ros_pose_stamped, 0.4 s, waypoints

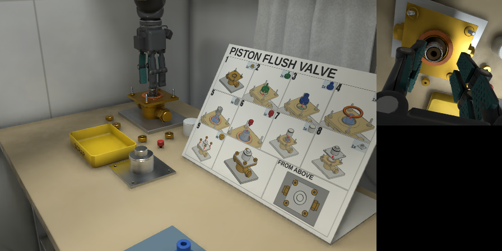R 852 223 132, -1 0 -100, 2 -100 0, 48. Camera 333 -757 437, 51 77 -38, 83 -55 0
pose: {position: {x: 0.8519, y: 0.2226, z: 0.1323}, orientation: {x: -1.000, y: -0.009, z: 0.005, w: 0.001}}
gripper: {position: 0.0485}

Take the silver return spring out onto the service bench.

pose: {position: {x: 0.8565, y: 0.2329, z: 0.1321}, orientation: {x: -1.000, y: -0.009, z: 0.001, w: 0.003}}
